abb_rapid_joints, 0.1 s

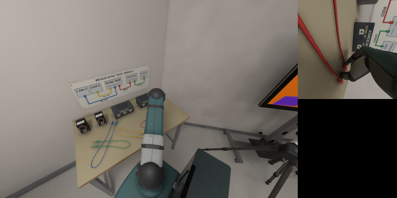R joints 59 59 102 -41 -61, 372 -566 11, -17 -74 -65, 97 -26 3, 15, tips 13 26 124, 15 67 125, 6 44 74. Torso joints 635. Base. Head -53 39. Camera -9 106 817, 47 -62 -63, -80 -60 0
MoveAbsJ [59.2,59.3,102.1,-41.4,-61.0], vmax, fine, tool0;
g_MoveTo 14.8;
Set_thumb [13.4,25.9,124.0];
Set_index [15.1,67.4,125.5];
Set_middle [6.3,44.0,74.0];
Set_torso [634.7];
Set_base [0.0,0.0,0.0];
Set_head [-53.0,39.4];

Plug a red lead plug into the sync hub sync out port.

MoveAbsJ [59.0,59.3,101.7,-40.9,-60.7], vmax, fine, tool0;
g_MoveTo 8.3;
Set_thumb [15.4,29.9,124.0];
Set_index [15.1,62.4,125.5];
Set_middle [6.2,44.1,73.8];
